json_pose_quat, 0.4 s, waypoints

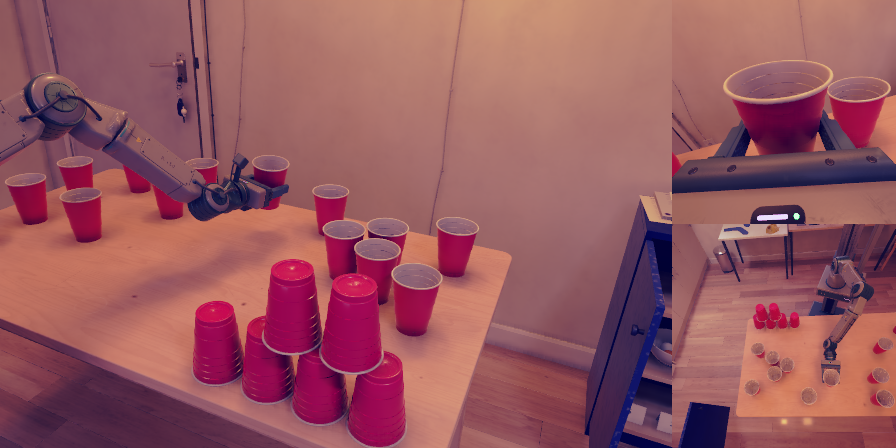R 863 164 139, 95 29 -11, 27 -95 -15, 73. Base. Camera 133 -866 620, 62 66 -43, 74 -67 3
{"arm": {"position": [0.863, 0.164, 0.139], "rotation": [0.145, -0.744, -0.055, -0.649], "gripper": 0.073}, "base": [0.000, 0.000, 0.000]}

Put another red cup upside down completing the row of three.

{"arm": {"position": [0.803, 0.082, 0.194], "rotation": [0.359, -0.715, 0.141, -0.583], "gripper": 0.072}}
